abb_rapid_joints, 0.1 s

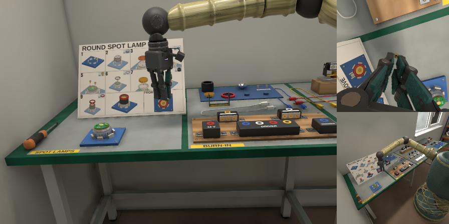R joints 112 21 74 87 112 84 -137, 791 29 110, -1 0 -100, -32 95 1, 8. Torso joints 397. Base. Camera 62 479 367, 79 -51 -35, -56 -82 -7
MoveAbsJ [112.4,21.1,74.2,86.6,111.8,84.4,-137.4], vmax, fine, tool0;
g_MoveTo 7.9;
Set_torso [396.9];
Set_base [0.0,0.0,0.0];

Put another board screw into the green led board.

MoveAbsJ [110.8,14.4,75.5,79.6,112.0,85.4,-143.2], vmax, fine, tool0;
g_MoveTo 5.4;
